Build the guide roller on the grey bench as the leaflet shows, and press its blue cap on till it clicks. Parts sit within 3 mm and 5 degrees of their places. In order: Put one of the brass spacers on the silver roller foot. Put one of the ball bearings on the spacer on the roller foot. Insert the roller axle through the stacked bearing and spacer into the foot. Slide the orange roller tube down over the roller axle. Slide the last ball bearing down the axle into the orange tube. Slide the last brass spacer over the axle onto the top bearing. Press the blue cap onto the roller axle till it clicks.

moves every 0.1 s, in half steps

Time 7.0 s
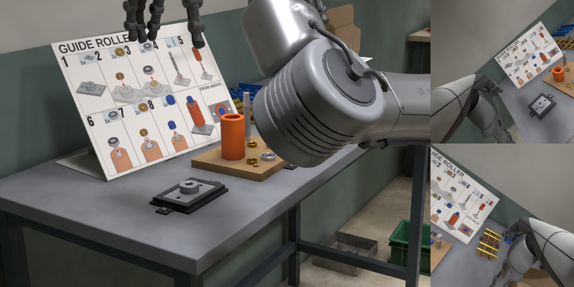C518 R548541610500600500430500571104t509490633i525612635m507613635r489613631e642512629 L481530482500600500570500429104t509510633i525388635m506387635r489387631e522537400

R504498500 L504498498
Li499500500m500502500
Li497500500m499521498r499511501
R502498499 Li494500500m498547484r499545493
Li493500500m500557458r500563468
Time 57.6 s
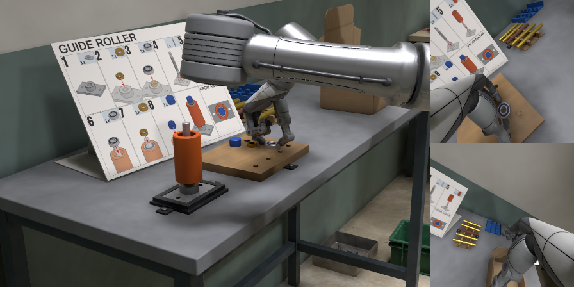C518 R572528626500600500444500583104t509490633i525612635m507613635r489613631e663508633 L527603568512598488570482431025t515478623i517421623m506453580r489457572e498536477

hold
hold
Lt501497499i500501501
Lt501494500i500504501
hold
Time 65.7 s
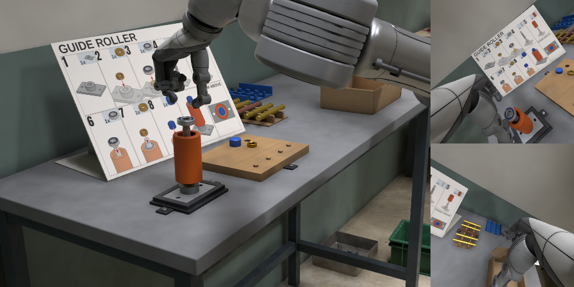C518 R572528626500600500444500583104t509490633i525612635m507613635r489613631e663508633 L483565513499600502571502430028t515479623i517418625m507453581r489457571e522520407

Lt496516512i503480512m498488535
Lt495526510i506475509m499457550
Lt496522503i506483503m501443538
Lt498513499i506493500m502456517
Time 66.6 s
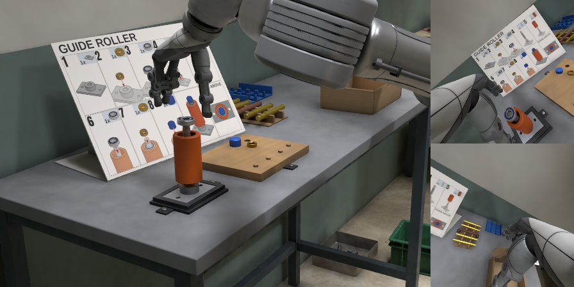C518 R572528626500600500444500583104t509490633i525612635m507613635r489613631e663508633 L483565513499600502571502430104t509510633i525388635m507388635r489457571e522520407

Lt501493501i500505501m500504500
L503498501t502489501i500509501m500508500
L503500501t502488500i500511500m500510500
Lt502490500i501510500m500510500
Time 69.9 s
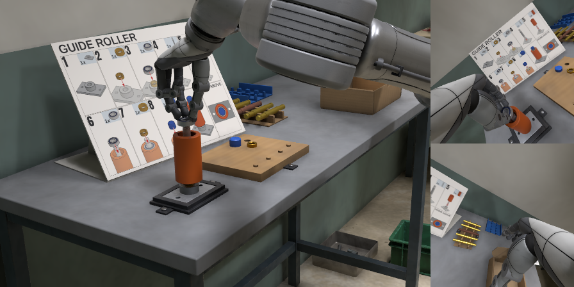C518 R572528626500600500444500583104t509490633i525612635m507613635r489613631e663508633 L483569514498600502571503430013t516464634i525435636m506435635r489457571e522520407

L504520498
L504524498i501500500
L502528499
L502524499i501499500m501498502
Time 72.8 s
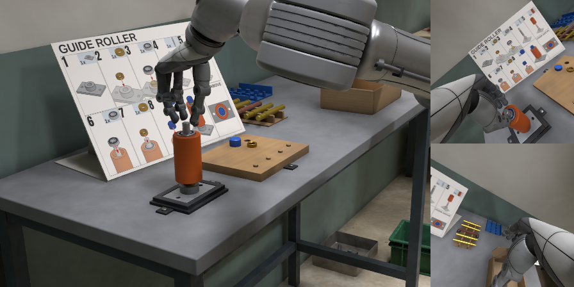C518 R572528626500600500444500583104t509490633i525612635m507613635r489613631e663508633 L483569513498600502571503430022t515468635i525432635m507429636r489457571e522521406

L504472500
L503484501
hold
hold
hold
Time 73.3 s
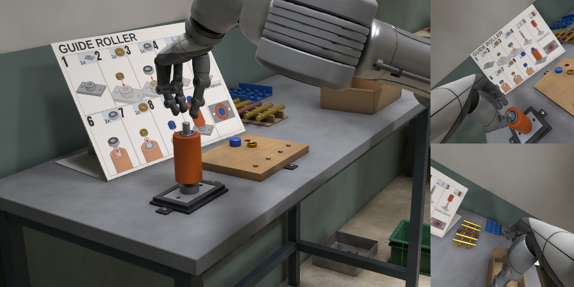C518 R572528626500600500444500583104t509490633i525612635m507613635r489613631e663508633 L484567514498600502571503430020t516468635i525432635m507431635r489457571e522520407

L504498498t500501500i500497501m500501499
Lt498510502i499487503m499509494
Lt496525502i497472503m498520475
Lt494535499i493465499m499520458
Lt496531497i493472496m500510457
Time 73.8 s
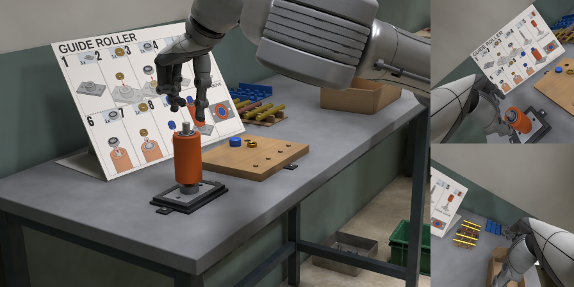C518 R572528626500600500444500583104t509490633i525612635m507613635r489613631e663508633 L484567513498600502571503430048t511492637i522403638m505452608r489457571e522520406

Li498485496m501500475
Li497495498m501501492
Li498498499m501500496
hold
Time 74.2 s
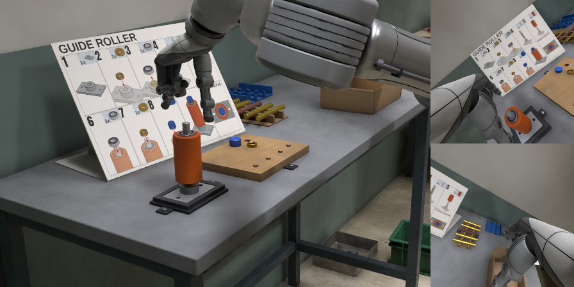C518 R572528626500600500444500583104t509490633i525612635m507613635r489613631e663508633 L484567513498600502571503430071t509509633i517391635m506454582r489457571e522520406

L507500508500502500500t501495501i500502500
L514506523497504499500t502491501i500506500
L526514543495508498500t502489501i500508500
L537520565494512496500t502489500i500507499e456500561
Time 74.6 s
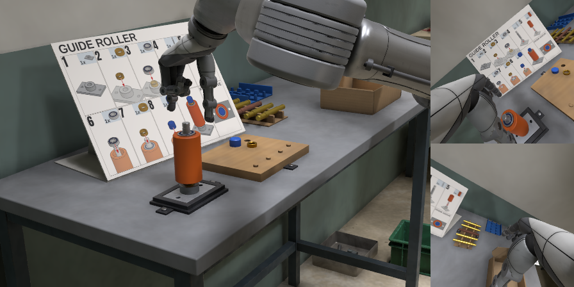C518 R572528626500600500444500583104t509490633i525612635m507613635r489613631e663508633 L486568518499600500569501428059t510501634i517398636m507453580r489457571e519521410

L546526581493516494500t502490498i500507499
L551528587491518495500t502490494i500508496
L552532591491518495500t502491492i499510493
L553530593491518495500t502491490i499510490
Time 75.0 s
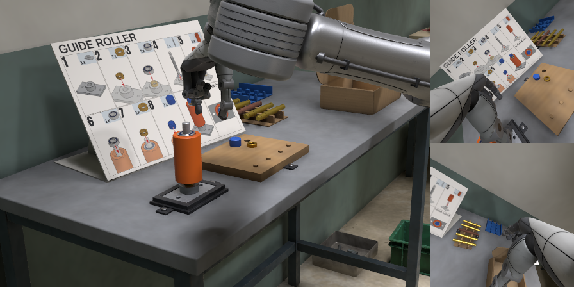C518 R572528626500600500444500583104t509490633i525612635m507613635r489613631e663508633 L496575535503600494560494420039t513487629i516410632m507453580r489457571e508522428

L555530592491518493500t502491494i500509492e459508605
L555530592493518494500t502491497i501509496e467506611
L555532592493518494500t501493499
L553532593491516495500
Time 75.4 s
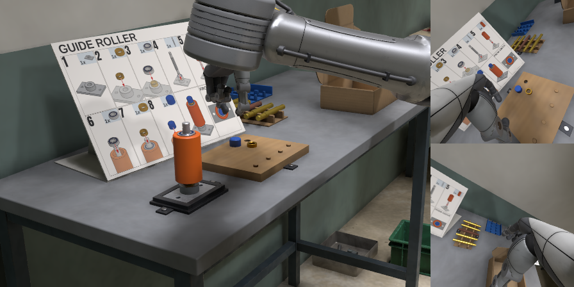C518 R572528626500600500444500583104t509490633i525612635m507613635r489613631e663508633 L507581554506599487549486414022t515476622i517422624m507453580r489457571e501523450

L550532585491516495500t500497500i500504500
L544532575493516494500t499501502i502509497m500500499r500500499
L532534552496512495500t500501500i500502500m499500500r500500501
L517532526t500498499i500501500r500500501
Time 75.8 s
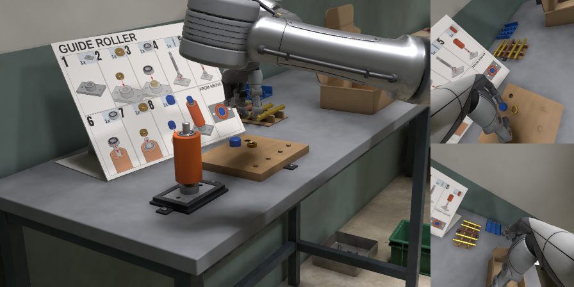C518 R572528627500600500444500583104t509490633i525612635m507613635r489613631e663508633 L515589570508598480538478410018t515475623i518429622m507453579r489457571e499527470

L507524506i499497501m500500501
L502514499t500498500
hold
hold
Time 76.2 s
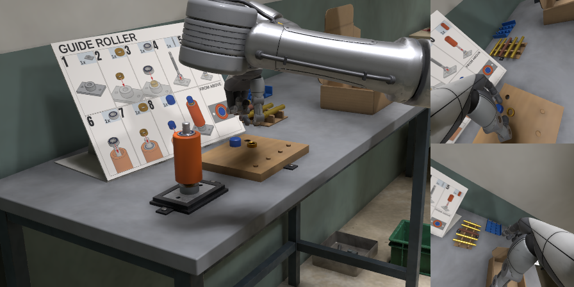C518 R572528626500600500444500583104t509490633i525612635m507613635r489613631e663508633 L516593571508598480538479410017t516473622i517426623m507453580r489457572e499529471

hold
hold
L501498497
L498498496
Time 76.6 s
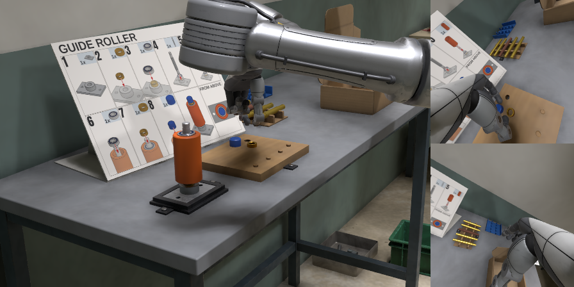C518 R572528626500600500444500583104t509490633i525612635m507613635r489613631e663508633 L516592571508598481538479410017t516473622i517426624m507453580r489457572e499529471

hold
hold
hold
L502516499
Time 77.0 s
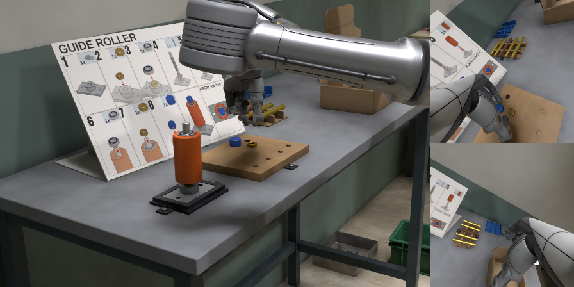C518 R572528626500600500444500583104t509490633i525612635m507613635r489613631e663508633 L516593571508598481538479410017t516473622i517426624m507453580r489457572e499529471

L501532497e498514505
L501544497
L502544499
L502534499
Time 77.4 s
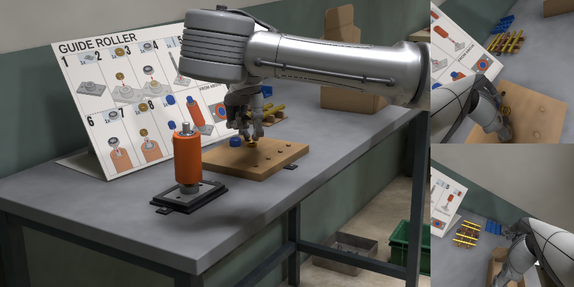C518 R572528626500600500444500583104t509490633i525612635m507613635r489613631e663508633 L516602571508598480538479410017t516473622i517426624m507453580r489457572e498533471

L502520499
L501510497
hold
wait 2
Lt501496500i500502501
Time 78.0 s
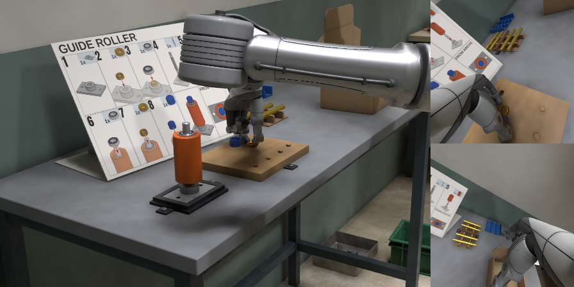C518 R572528626500600500444500583104t509490633i525612635m507613635r489613631e663508633 L516603571508598481538479410017t516473622i518426623m507453580r489457572e498535471

Lt501495500i500504501
Lt501495500
Lt501495500i501504501
Lt501495500i501504501
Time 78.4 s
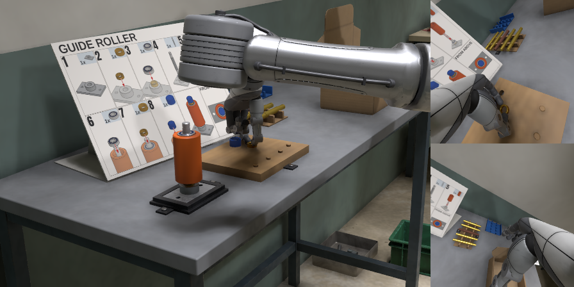C518 R572528626500600500444500583104t509490633i525612635m507613635r489613631e663508633 L516603571508598481538479410009t517467623i518431623m507453580r489457572e498535471

Lt501495500i500505500
Lt500498500i500505500
Lt500497499i500502499m500500499r500500499
Lt501494498i501505498m500500497r500500497
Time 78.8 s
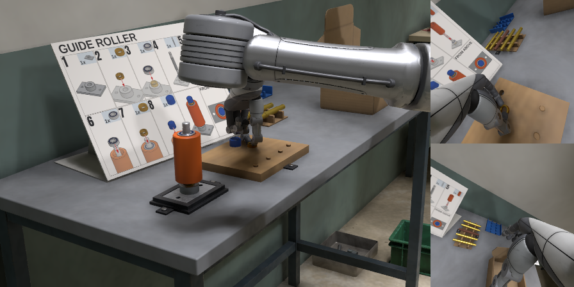C518 R572528626500600500444500583104t509490633i525612635m507613635r489613631e663508633 L516603571508598481538479410005t517465623i518434624m507453580r489457571e498535471

Lt501493497i501505497m500500496
L502496499t501493498r500500497
L502488499t501493498m500500497r500500497
L501476497t501493498m500500497r500500497
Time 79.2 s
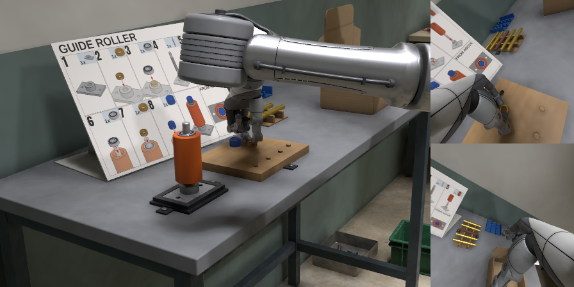C518 R572528626500600500444500583104t509490633i525612635m507613635r489613631e663508633 L516602571508598481538479410005t517465623i519434623m507453575r489456567e498535472

L501464497
L493454483t501493497m500500497r500499497
L480446461
L468442437t501493497m500500497r500499497
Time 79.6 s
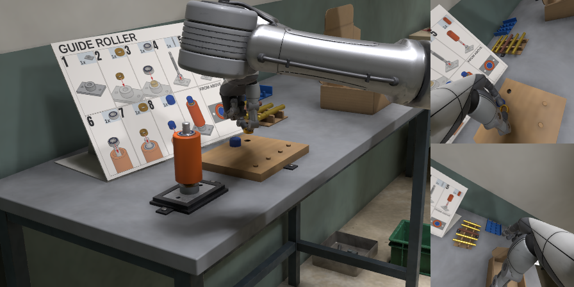C518 R572528626500600500444500583104t509490633i525612635m507613635r489613631e663508633 L513593566508598481538479410005t517464622i518434623m507453572r489456564e498530466

L460442423e511464422
L455442417t501494498m500500497r500499497
L455442417498498501500
L453442418497498499500
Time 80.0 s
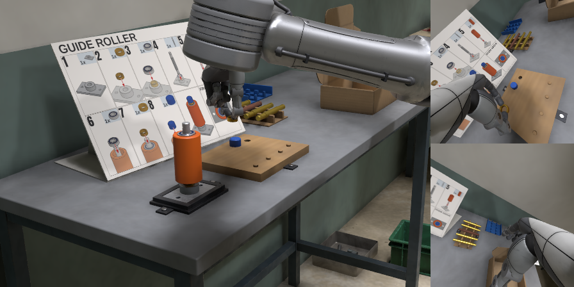C518 R572528626500600500444500583104t509490633i525612635m507613635r489613631e663508633 L503581549508598481539479410005t517464623i518434623m507453569r489454560e501523448

L454442419m500499499r500499499
L453440418
L455440417
L455442417
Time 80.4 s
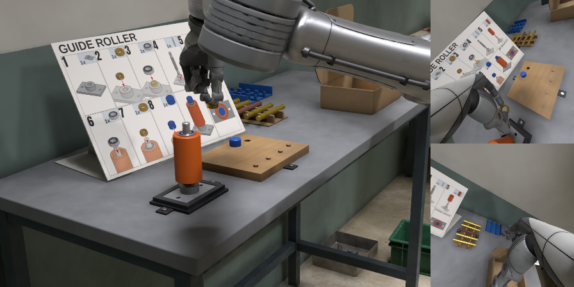C518 R572528626500600500444500583104t509490633i525612635m507613635r489613631e663508633 L493569532509598481539479410006t517464623i518434623m507452568r489454560e507520432

L456442419497498499500
L457446422
L460452428
L470472443
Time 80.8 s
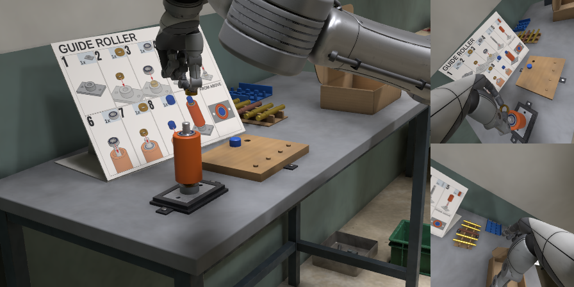C518 R572528626500600500444500583104t509490633i525612635m507613635r489613631e663508633 L484559516509598480540478411006t517464623i518434623m507452568r489454560e514518420

L485502469t500493498i501505499
L496516491
L500512500t500493497
L503504501498500501500t500493497
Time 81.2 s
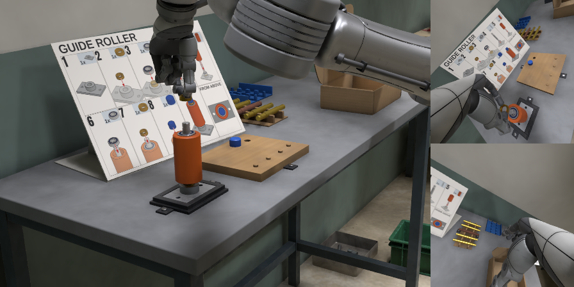C518 R571528626500600500444500583104t509490633i525612635m507613635r489613631e663508633 L483562514509597480539478411005t517464623i519433624m507452568r489454560e515519418

Lt500493497
L504498498t500494498
Lt500494498
Lt500494498
Lt500493497
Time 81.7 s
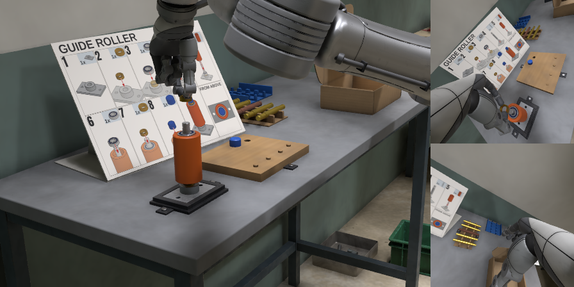C518 R572528626500600500444500583104t509490633i525612635m507613635r489613631e663508633 L483562513509597479539477411006t517464623i519434624m507452568r489454560e515519418

Lt500493497
L505498502t500493497
Lt500494498
Lt500494498
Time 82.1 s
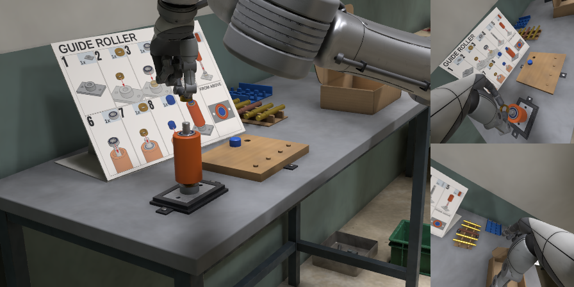C518 R572528626500600500444500583104t509490633i525612635m507613635r489613631e663508633 L483562514509597479539477411006t517464623i519433624m507452568r489454560e515519418

Lt500494498
Lt500493497
L502500499t500493497
L500512500t500493497
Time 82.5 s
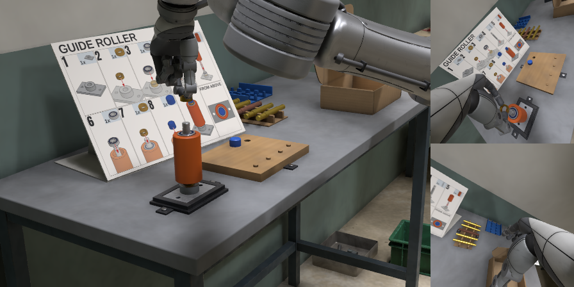C518 R572528626500600500444500583104t509490633i525612635m507613635r489613631e663508633 L483562514509597479539477411006t517464623i519433624m507452568r489454560e515519418

L499528498t500494498
L499536498t500494498
L499536498t500494498e500500500
L502528499t500493497
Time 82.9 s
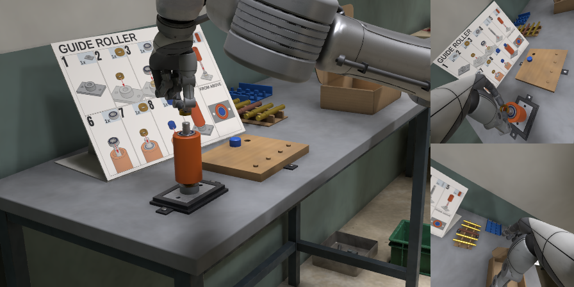C518 R572528626500600500444500583104t509490633i525612635m507613635r489613631e663508633 L482569513510597479539477411006t517464623i519434624m507452568r489454560e515520417

L503518501t500493497
L502514499t500493497
L502512499t500494498
L504512498t500494498
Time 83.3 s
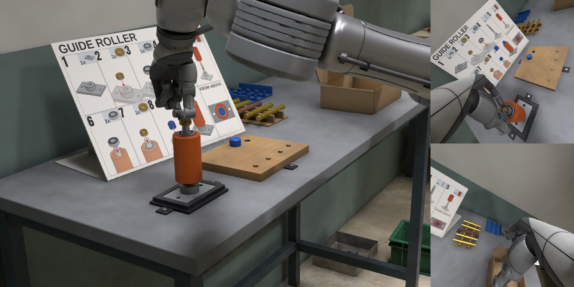C518 R572528626500600500444500583104t509490633i525612635m507613635r489613631e663508633 L482573513509597479539477411006t517464623i519433624m507452568r489454560e515520417

L504514500t500494498
L503516501t500493497
L502516499t500493497
Lt500493498
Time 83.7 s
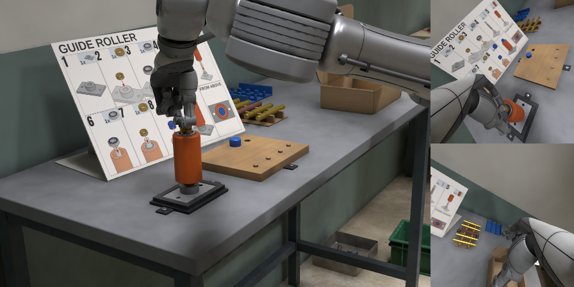C518 R572528626500600500444500583104t509490633i525612635m507613635r489613631e663508633 L482576513509597479539477411006t517464622i519433624m507452568r489454560e515521417

Lt500493498
Lt500493498
Lt500493498
L503502501t500491497i501507497m500500501r500500501
L503508501t501482493i502515492m500500502r500501502
L502514499t503473487i505524486
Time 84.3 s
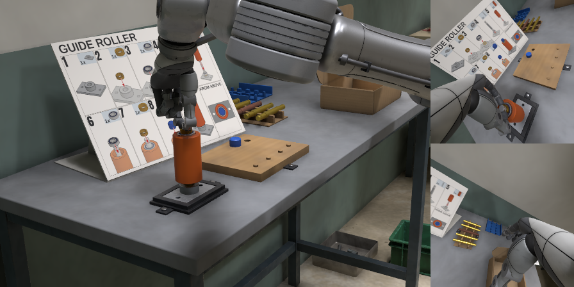C518 R572528626500600500444500583104t509490633i525612635m507613635r489613631e663508633 L482577514509597480540478411006t517465622i518434623m507452569r489454561e514521417

L504520498t503471486i505525485m500499500
L504526498t503470487i505525486m500500499r500499499
L501530497t503471487
L501534497t503471487i505525485m500500499
